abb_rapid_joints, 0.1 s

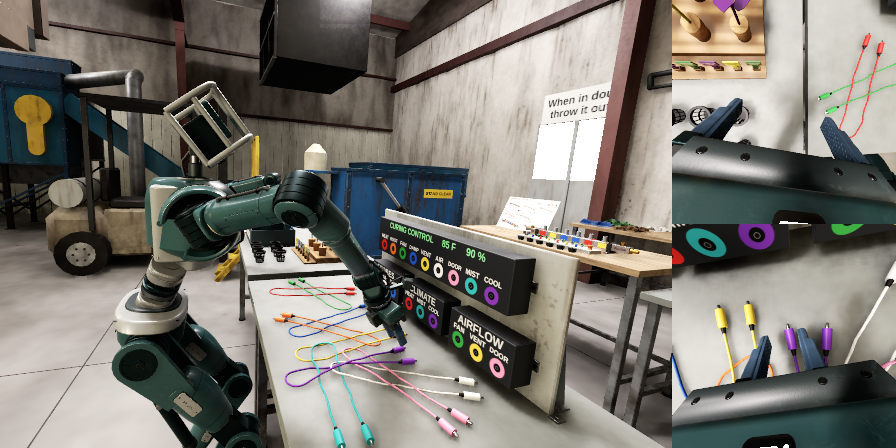R joints -59 127 25 103 70 -25 56, 532 -346 43, 51 6 -86, 10 -99 0, 38. L joints -28 89 47 121 92 -85 16, 396 386 223, 36 -9 -93, -25 -97 0, 110. Torso joints 335. Base. Camera 77 -1038 469, 35 92 -16, 94 -35 5
T_ROB_R: MoveAbsJ [-58.7,127.2,25.0,102.7,69.8,-25.4,55.7], vmax, fine, tool0;
T_ROB_R: g_MoveTo 37.9;
T_ROB_L: MoveAbsJ [-28.3,88.7,46.6,121.2,92.3,-85.2,16.2], vmax, fine, tool0;
T_ROB_L: g_MoveTo 110.0;
Set_torso [334.5];
Set_base [0.0,0.0,0.0];

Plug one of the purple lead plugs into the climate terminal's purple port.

T_ROB_R: MoveAbsJ [-60.4,127.6,25.0,102.3,67.2,-24.4,58.3], vmax, fine, tool0;
Set_base [-0.1,0.1,0.0];
